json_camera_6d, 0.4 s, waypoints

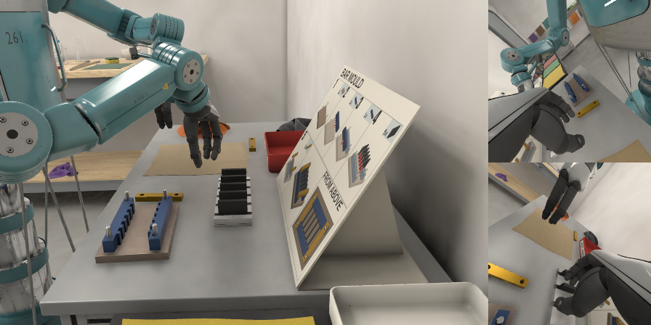R -82 -12 866, 3 94 33, 35 -32 88, 35, tips 15 22 124, 21 71 125, 4 71 125. L -182 -99 979, 3 94 33, -10 -33 94, 36, tips 15 -21 124, 21 -72 125, 4 -73 125. Base. Camera 383, -3 -94 -34
{"right": {"position": [-0.082, -0.012, 0.866], "rotation": [-0.935, -0.090, 0.342, 0.353, -0.323, 0.878], "gripper": 0.035, "thumb": [0.015, 0.022, 0.124], "index": [0.021, 0.071, 0.125], "middle": [0.004, 0.071, 0.125]}, "left": {"position": [-0.182, -0.099, 0.979], "rotation": [-0.994, 0.067, -0.088, -0.105, -0.329, 0.939], "gripper": 0.036, "thumb": [0.015, -0.021, 0.124], "index": [0.021, -0.072, 0.125], "middle": [0.004, -0.073, 0.125]}, "base": [0.000, 0.000, 0.000]}

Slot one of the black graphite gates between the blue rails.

{"right": {"position": [-0.030, -0.016, 0.937], "rotation": [-0.999, 0.032, 0.020, 0.008, -0.335, 0.942], "gripper": 0.035, "thumb": [0.014, 0.022, 0.124], "index": [0.020, 0.072, 0.125], "middle": [0.004, 0.072, 0.125]}, "left": {"position": [-0.182, -0.099, 0.979], "rotation": [-0.994, 0.066, -0.088, -0.105, -0.328, 0.939], "gripper": 0.036, "thumb": [0.015, -0.021, 0.124], "index": [0.021, -0.072, 0.125], "middle": [0.004, -0.072, 0.126]}, "base": [0.000, 0.000, 0.000]}
